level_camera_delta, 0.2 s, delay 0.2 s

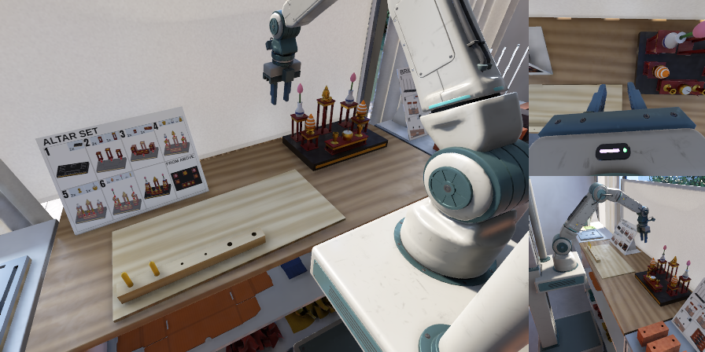R 34 320 855, -8 99 14, 86 0 51, 38. Base. Camera 587, -4 60 80, 100 6 0

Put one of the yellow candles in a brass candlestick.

R443524414497505499500
